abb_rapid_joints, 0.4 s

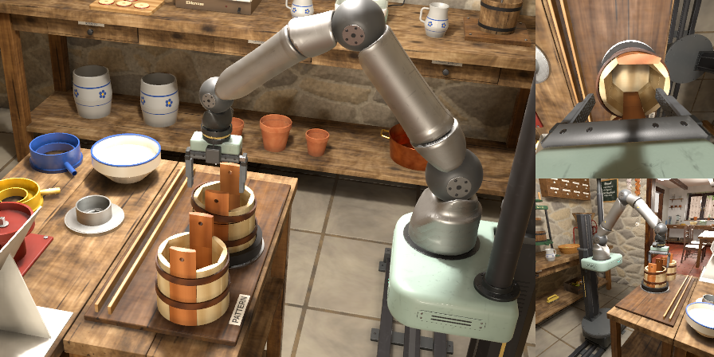R joints -10 32 -18 101 12 49 73, 558 -33 186, 0 0 -100, -100 -7 0, 110. Torso joints 501. Base. Camera 187 1356 1042, 15 -85 -50, -98 -20 4
MoveAbsJ [-9.7,31.5,-17.6,101.2,12.3,49.2,72.6], vmax, fine, tool0;
g_MoveTo 110.0;
Set_torso [501.0];
Set_base [0.0,0.0,0.0];

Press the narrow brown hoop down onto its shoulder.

MoveAbsJ [-9.3,31.8,-16.9,101.4,12.1,48.5,70.6], vmax, fine, tool0;
Set_base [0.0,0.1,0.0];
